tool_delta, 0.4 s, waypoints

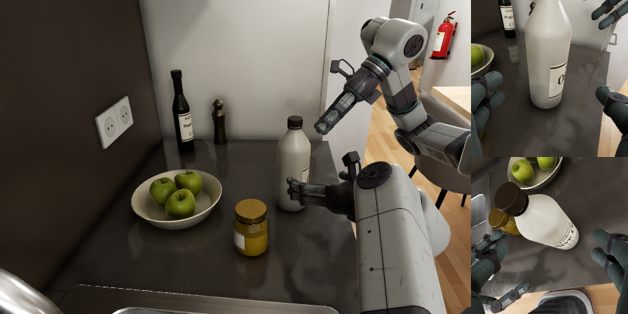R 187 291 660, -66 74 -13, 26 38 89, 94, tips 0 -56 146, 12 55 147, -12 55 146. L 157 362 541, -29 29 91, 95 1 30, 103, tips 0 61 145, 12 -59 147, -12 -60 147. Camera 492, -2 48 88, 100 4 0

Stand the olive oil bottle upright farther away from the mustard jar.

R463527516504516437501t500500500i500500500m500499501 L500501500500500500501t500500500i500500500m500500500
